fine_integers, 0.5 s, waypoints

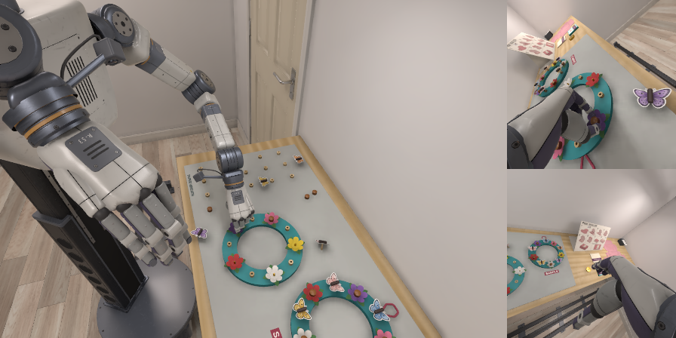R 450 -221 506, 0 0 -100, 98 -21 0, 96, tips 15 -12 123, 21 106 124, 4 106 125, -13 107 122, -28 104 102. L 430 115 42, 0 0 -100, -58 82 0, 5, tips 16 -32 124, 16 -59 125, 7 -45 63, -10 -42 56, -22 -42 51. Base. Camera 649 -390 800, -22 70 -68, 95 30 0
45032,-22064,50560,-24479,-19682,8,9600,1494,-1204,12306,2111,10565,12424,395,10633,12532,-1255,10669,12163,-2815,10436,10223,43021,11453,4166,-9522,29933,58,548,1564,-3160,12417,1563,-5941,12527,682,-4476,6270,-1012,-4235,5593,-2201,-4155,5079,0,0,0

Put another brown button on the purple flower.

45082,-22074,50586,-24478,-19682,9,9600,1492,-1200,12307,2112,10562,12425,393,10631,12533,-1256,10666,12164,-2815,10434,10224,43003,11445,4471,-9524,29935,49,1208,1605,-2664,12440,1557,-6444,12572,674,-4494,6329,-970,-4109,5716,-2134,-4154,5154,28,-39,2
